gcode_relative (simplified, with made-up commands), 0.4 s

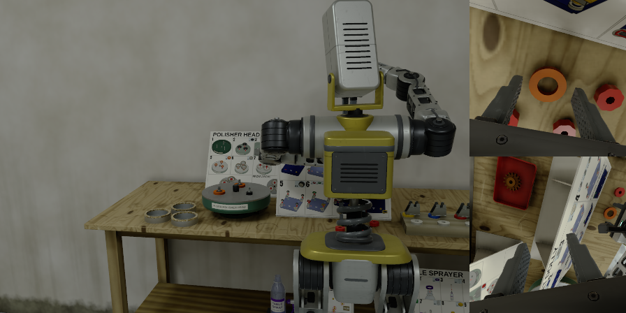R 530 -19 363, 1 0 -100, -90 -44 -1, 45. L 292 -19 27, 0 0 -100, 0 -100 0, 60. Base. Camera -1278 110 594, 96 17 -21, 17 -98 -3

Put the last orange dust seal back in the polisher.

T2 G91 G1 X0.6 Y0.1 Z-11.9
